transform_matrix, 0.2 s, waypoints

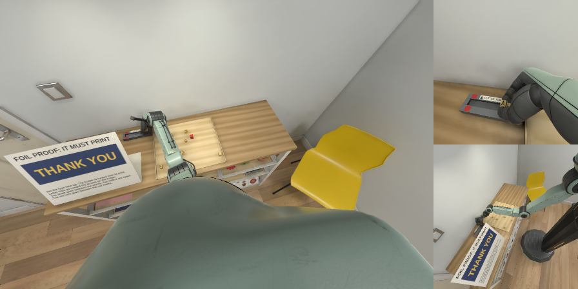R 795 219 42, 1 60 -80, 98 -17 -12, 6, tips 20 39 149, 21 73 150, 9 54 78, -13 51 69. Base. Camera 94 -24 791, 49 -18 -85, -35 -94 0
matrix: 0.206 0.979 0.012 0.795 0.778 -0.171 0.604 0.219 0.593 -0.115 -0.797 0.042; gripper: 0.006; thumb: 0.020 0.039 0.149; index: 0.021 0.073 0.150; middle: 0.009 0.054 0.078; ring: -0.013 0.051 0.069
base: 0.000 0.000 0.000

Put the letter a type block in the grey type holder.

matrix: 0.170 0.984 0.059 0.793 0.780 -0.171 0.601 0.218 0.602 -0.056 -0.797 0.041; gripper: 0.000; thumb: 0.020 0.045 0.147; index: 0.022 0.068 0.149
